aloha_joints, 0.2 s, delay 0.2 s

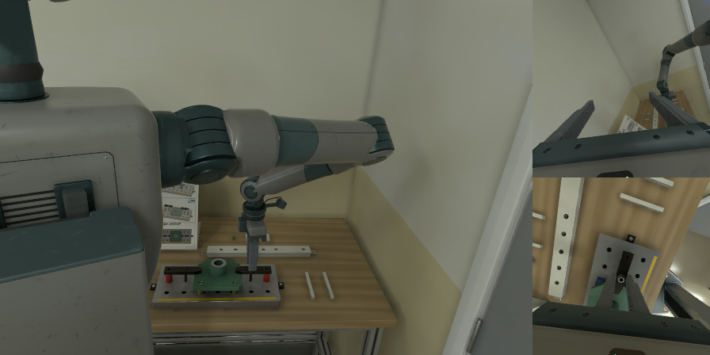R joints 46 83 -86 120 63 -59 -32, 356 -489 91, 0 0 -100, -97 25 0, 24. L joints 50 17 -6 106 101 -82 133, 597 49 616, 4 -100 -7, -94 -1 -35, 128. Torso joints 930. Base. Camera -497 -53 805, 80 -44 -41, -46 -89 6
[0.866, 0.299, -0.113, 1.852, 1.762, -1.429, 2.329, 1.00, 0.794, 1.455, -1.499, 2.088, 1.099, -1.023, -0.557, 0.18, 0.930, 0.000, 0.000, 0.000]

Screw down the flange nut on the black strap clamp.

[0.866, 0.299, -0.113, 1.852, 1.762, -1.429, 2.329, 1.00, 0.891, 1.456, -1.604, 2.089, 1.100, -1.009, -1.541, 0.18, 0.930, 0.000, 0.000, 0.000]
